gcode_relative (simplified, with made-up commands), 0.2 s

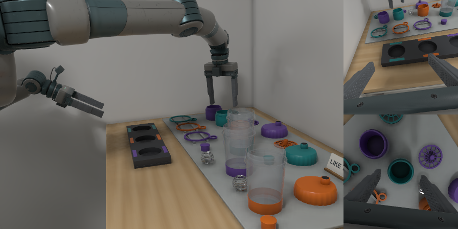R 769 -547 106, 10 -3 -99, -28 -96 0, 94. L 528 -105 132, 43 -75 -50, -87 -50 0, 128. Base. Camera -547 -785 427, 91 32 -26, 32 -95 -7

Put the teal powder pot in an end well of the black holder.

T1 G91 G1 X1.1 Y-0.2 Z-2.9
